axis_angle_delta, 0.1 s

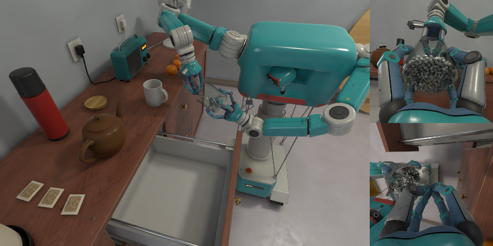R 327 -370 308, 8 30 -95, -74 -62 -26, 1, tips 0 -7 121, 9 0 125, 0 8 124, -8 0 123. L 326 -291 274, 0 -86 52, -66 39 65, 81, tips 0 47 123, 50 0 123, 0 -48 123, -46 0 123. Camera 1022 -207 770, -71 -22 -67, -28 96 -2

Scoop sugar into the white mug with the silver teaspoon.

right position: 0.0 -0.2 0.1; rotation: 1.00 0.02 0.00 6.8; gripper: 0.0; thumb: 0.0 0.2 -0.1; index: -0.8 0.0 -0.4; middle: 0.0 -0.8 -0.4; ring: 0.4 0.0 -0.2
left position: 0.0 0.0 0.1; gripper: 6.7; thumb: 0.0 -3.0 -0.8; index: -4.3 0.0 -1.3; middle: 0.0 4.3 -1.4; ring: 4.2 0.0 -1.5
